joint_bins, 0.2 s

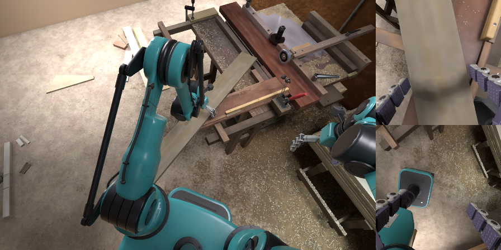R joints 15 -3 124 0 90 -15, 375 -269 1141, 0 0 -100, 0 -100 0, 116. L joints 2 57 166 9 75 -17, 577 156 857, 27 -14 -95, -26 -96 7, 116. Torso joints 279. Camera 34 23 1766, 42 17 -89, 37 -93 0

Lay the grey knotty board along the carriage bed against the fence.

128 128 128 128 128 128 255 128 128 127 128 128 128 209 128
